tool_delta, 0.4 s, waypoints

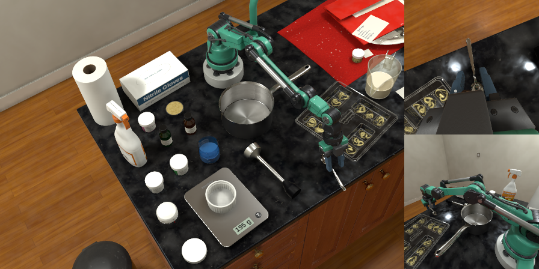R 270 1274 752, 12 94 -32, -93 0 -36, 29. Camera 1314, -8 82 57, 99 10 0

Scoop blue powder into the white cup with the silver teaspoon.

R494502526500500499500
